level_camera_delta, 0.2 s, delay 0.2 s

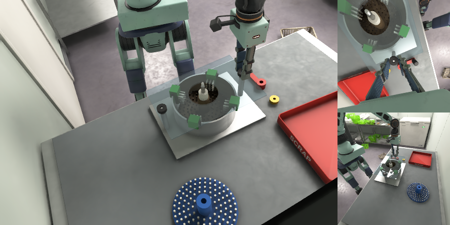R 138 589 578, 0 100 0, -26 0 97, 28. Base. Camera 1578, -12 80 59, 99 14 0

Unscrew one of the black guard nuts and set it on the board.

R502500501500389500491
